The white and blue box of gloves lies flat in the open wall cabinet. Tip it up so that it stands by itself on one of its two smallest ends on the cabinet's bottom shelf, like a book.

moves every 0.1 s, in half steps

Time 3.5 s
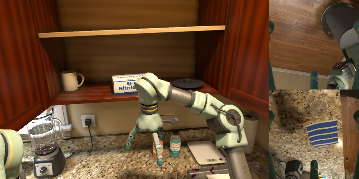C518 R511604397500600500435500424142t500418647i571541647m429541647e575575391 L440605315500600500565500576142t500582647i571459647m429459647e456575253

R501498498 L501498498
Rt500498499i502501499m498501499
Rt500490495i509505495m491505495
Rt500481488i517510489m483510489
Rt500477483i521512484m479512484
Rt500482485i517510486m483510486
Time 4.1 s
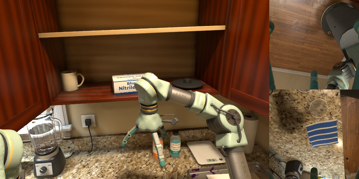C518 R511604397500600500435500424142t500396632i589551635m411551635e575575391 L440605315500600500565500576142t500582647i571459647m429459647e456575253

Rt500491492
Ri504502496m496502496
hold
Rt500501500i499500500m501500500
R515478510507500502500t500510508i491495506m509495506
R534446530514500506500t500512510i488493509m512493509
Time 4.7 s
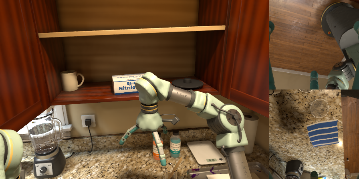C518 R512603398500600502435501424142t500396632i590552633m410552633e575574391 L440605315500600500565500576142t500582647i571459647m429459647e456575253

R551416546524500510500t500511509i489493509m511493509
R560402556528500511500t500503502i497498502m503498502
R560402557530500510500t500514507i484491508m516491508
R557404561532500511500t500503502i495497503m505497503
R554406564532498511500t500509504i485492507m515492507e510484468
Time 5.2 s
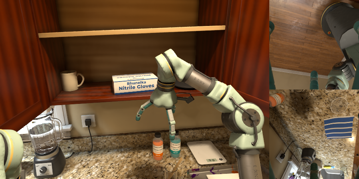C518 R522585410492598520435510425142t500410641i575543642m425543642e581567380 L441604315500600500565500576142t500582647i571459647m429459647e456575253

R553406568534498511500t500497499i505503498m495503498e504490478
R550408571535500513500t500505503i496498502m504498502e497496490
R548410572537500512500t500496499i508505496m492505496e493498496
R544412575539500514500e492502507
R542414580539500514500e489506512
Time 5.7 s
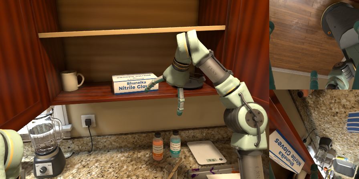C518 R533565426483588544434523429142t500409641i578545642m422545642e582566377 L440605315500600500565500576142t500582647i571459647m429459647e456575253

R537420583542500515500e491510519
R531426585542500517500e494512523
R523434585542500517500e504516528
R517440587542500517500e511518532
R510448587544500516500e520522540
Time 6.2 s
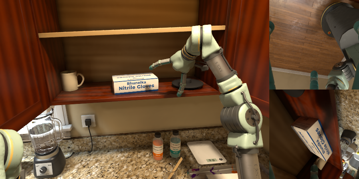C518 R539547448473565571430537439142t500407640i580547640m420547640e582568381 L440604315500600500565500576142t500582647i571459647m429459647e456575253

R504456586544500516500e527530549
R498466586544498516500
R491472586542498517500
R485480584542498515500
R480486576540500516500
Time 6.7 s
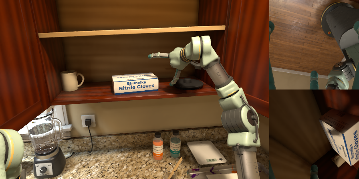C518 R538541466467540586426546450142t500407640i580547640m420547640e588576393 L440604315500600500565500576142t500582647i571459647m429459647e456575253

R481492556531500512500 L501498498
R489496528
hold
R501496496
hold
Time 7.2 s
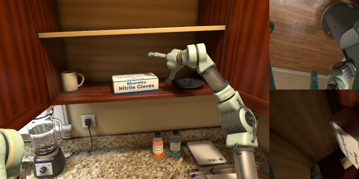C518 R535540474465526590424548456142t500407640i580547640m420547640e590581399 L441604315500600500565500576142t500582647i571459647m429459647e456575253

hold
hold
hold
R501496496
hold
hold
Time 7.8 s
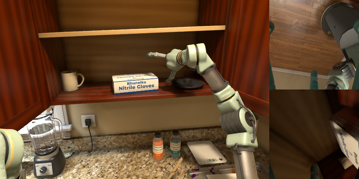C518 R535540474465526590424548456142t500407640i580547640m420547640e590581398 L440604315500600500565500576142t500582647i571459647m429459647e456575253

R501496496
hold
hold
R482506511
R465512523
R450514523
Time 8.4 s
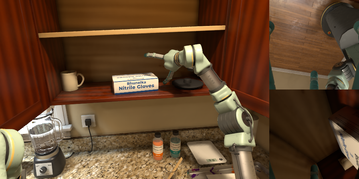C518 R532541477465526590424548456142t500407640i580547640m420547640e588581399 L441604315500600500565500576142t500582647i571459647m429459647e456575253

R451508510
R458502483502498499500
R466498460502496499500
R466496441502492501500
R459496431501490502500
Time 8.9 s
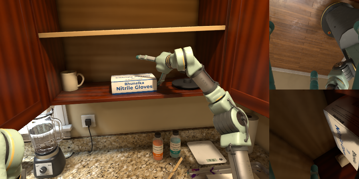C518 R522542472462525589425549455142t500407640i581545640m420547640e584581399 L441604315500600500565500576142t500582647i571459647m429459647e456575253

R448496428500490500500
R438496429500490500500
R432498432500492500500i499502500
R430498437498490501500
R429498441498490501500
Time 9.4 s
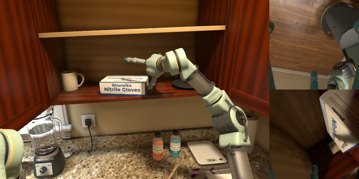C518 R509542458456526586429549449142t500407640i581546640m420547640e582579397 L440604315500600500565500576142t500582647i571459647m429459647e456575253

R426498446498490501500
R423498451501492502500i498502501
R421496456501492502500i498503501
R419496463501490502500i497503501
R418498468501490502500
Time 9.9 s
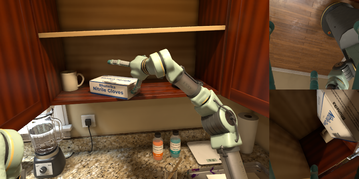C518 R491542448450526583433549444142t500407640i581547640m420547640e571577393 L440604315500600500565500576142t500582647i571459647m429459647e456575253

R415498473501490502500i497501500
R417498478501492502500
R423498485500492500500
R438498487500492500500
R474496481498494499500i498499501
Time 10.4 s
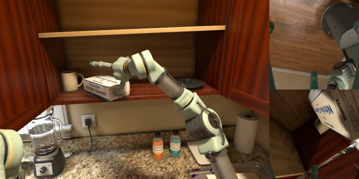C518 R474542444445527579437549440142t500407640i580548639m420547640e556576388 L440605315500600500565500576142t500582647i571459647m429459647e456575253

R510494470494496495500
R544496458490496493500
R563502451484494488500i501499501
R576518447479492483500i501499500
R579534450473490479500
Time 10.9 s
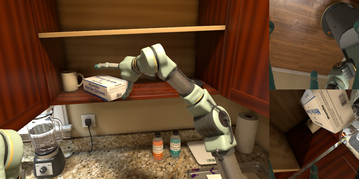C518 R484544435445539573443547432142t500407640i580546640m420547640e562573386 L441604315500600500565500576142t500582647i571459647m429459647e456575253

R574556462470490475500
R564574475470490475500i501500500
R549588490470490475500
R534594501472490477500
R517588508475490478500
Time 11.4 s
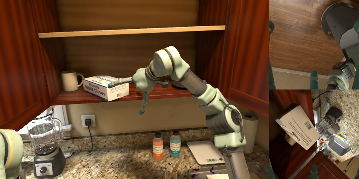C518 R495562431449563558457539419142t500407640i581546640m420547640e574575391 L440604315500600500565500576142t500582647i571459647m429459647e456575253

R505576509479492483500
R499548504487496489500
hold
hold
hold
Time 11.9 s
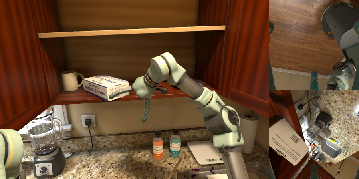C518 R495571432451570552461535415142t500407640i581546640m420547640e575578395 L440604315500600500565500576142t500582647i571459647m429459647e456575253

hold
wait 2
R501498498
L501494498
Re502496506 L503488497e497492505
R503498497e505492511 L503482497e497484505
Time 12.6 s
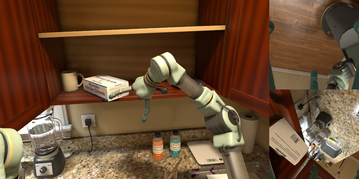C518 R495571432451571552461536415142t500407640i581546640m420547640e575578395 L440604315500600500565500576142t500582647i571459647m429459647e457574253

Re509488516 L504476499e497478503
Re510488520 L502472499e497474505
R502500499e511486522 L501468498e497470505
Re511484524 L501462498e497464505
Re512482528 L501458498e497460503
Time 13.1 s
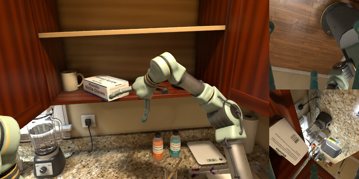C518 R495571432451570552461536415142t500407640i581546640m420547640e578574399 L441597315500600500565500576142t500582647i571459647m429459647e457568253

Re512480528 L501454498e497456505
Re512478528 L501450498e497454505
Re512478528 L501448498e497452505
Re510478528 L501446498e497450505
Re510476526 L501444498e500448506
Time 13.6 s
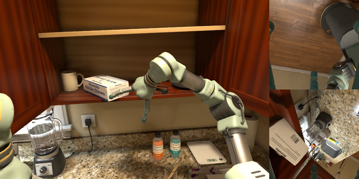C518 R495571432451570552461536415142t500407640i581546640m420547640e582570405 L440586315500600500565500576142t500582647i571459647m429459647e457558253

Re509476524 L501444498e500448506
Re509476524 L501444498e502448506
Re507476523 L501444498e500448506
Re507476523 L501446498e500448506
Re506476521 L501448498e497450505
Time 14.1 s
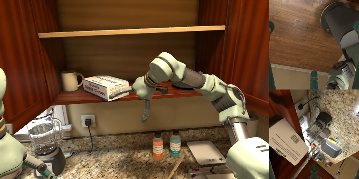C518 R495571432451570552461536415142t500407640i581546640m420547640e585564410 L440574315500600500565500576142t500582647i571459647m429459647e457546253

Re506476521 L503450497e495452504
Re506476519 L501452498e492454502
R501496498e503478518 L501456498e495458504
Re502482514 L501462498e495462504
Re499486513 L503468497e497468505
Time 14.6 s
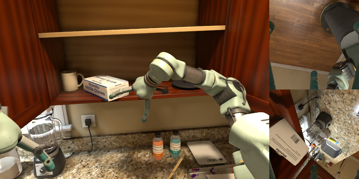C518 R495571432451570552461536415142t500407640i581546640m420547640e587559414 L441565315500600500565500576142t500582647i571459647m429459647e456536253

R501496496e498488509 L501472498e497474505
Re498490507 L501476496e499480504
L501482496e499486504
L501488496
hold
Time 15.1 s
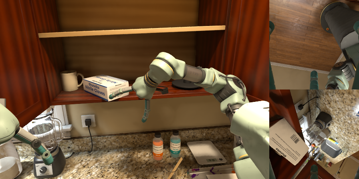C518 R495571432451570552461536415142t500407640i581546640m420547640e587557415 L440561315500600500565500576142t500582647i571459647m429459647e456531253

hold
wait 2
R483500513
R465506529
R452510541500502500500
R453512541
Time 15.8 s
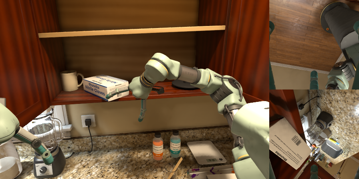C518 R491572436452571552461535415142t500407640i581546640m420547640e583558416 L441561315500600500565500576142t500582647i571459647m429459647e457531253

R462508534
R474504526500500500500
R487500514
hold
R501496498
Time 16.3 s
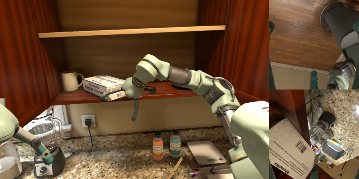C518 R485574442452571552461535415142t500407640i581546640m420547640e578559417 L440561315500600500565500576142t500582647i571459647m429459647e457531253

hold
hold
hold
hold
hold
L503498497
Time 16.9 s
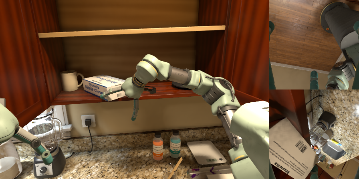C518 R485574442452571552461535415142t500407640i581546640m420547640e578559417 L440561315500600500565500576142t500582647i571459647m429459647e457531253

hold
hold
hold
R501496498t500505503i495497503m503498502
Rt500513506i488493506m510494506
Rt500513506
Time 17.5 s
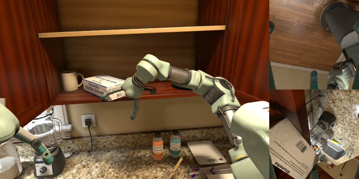C518 R485574442452571552460535415142t500416645i573542644m425543644e578559417 L440561315500600500565500576142t500582647i571459647m429459647e457531253

Rt500509503i492495503m508495504
Rt500504501i492496502m496502498
Rt500503500i494497501
Rt500504500
Ri497498500m501499501
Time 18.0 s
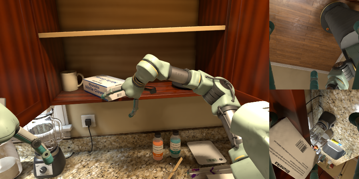C518 R485574442452571552460535415142t500424647i564537647m423544643e578559417 L441561315500600500565500576142t500582647i571459647m429459647e457531253

Rt500499501i493496501m508495504
Rt500503503i488493502m513492506
Rt500507504i486492503m514492506
Rt500509503i490494502m510494504
Rt500513502i491495500m510492505
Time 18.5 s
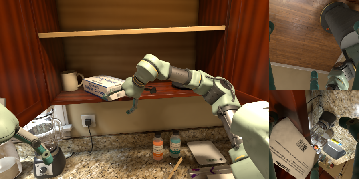C518 R485574442452571552460535415126t500424649i549528649m431542646e578559417 L441561315500600500565500576142t500582647i571459647m429459647e457531253

Rm509491505
Rt500510501m509489505
Rt501507501i500500499m509489504
R503498495t501506501i502501500m508489504
R505486490t501508502i501500500m509488505
R513470486502502501500t501510502i499500500
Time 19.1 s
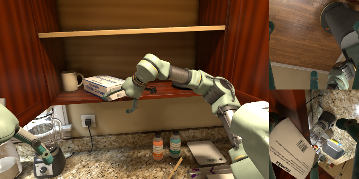C518 R485573442452571551461535415123t500425647i546526648m430542646e578559417 L440561315500600500565500576142t500582647i571459647m429459647e457531253

R516446477505502503500t501509502
R516430470506504505500t501509502i499499500m509488505
R510420464506508505500t501509502m509487504
R501418460507512504500
R490418459507516504500
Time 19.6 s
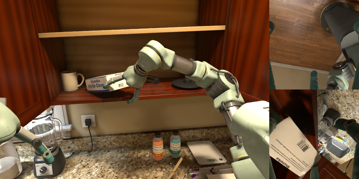C518 R487559436453568557455537419121t500426648i544525648m431541647e578551411 L441561315500600500565500576142t500582647i571459647m429459647e457531253

R483418461508520506500t501509502m506488504
R475418465508522506500t501509502
R471420471510524505500t501509502
R468418482510524505500t502509502
R467420493510522505500t502509502
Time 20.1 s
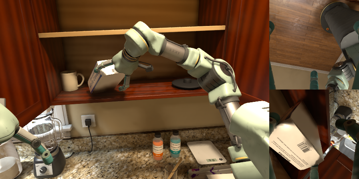C518 R481542431461563568441539430121t500427648i544525648m430541647e567539399 L440561315500600500565500576142t500582647i571459647m429459647e457531253

R468424511510516507500t502509502
R471430529512510507500t502509502
R473444550512504507500t502509502
R470456563512502505500t502509502
R468472570510500505500t502509502
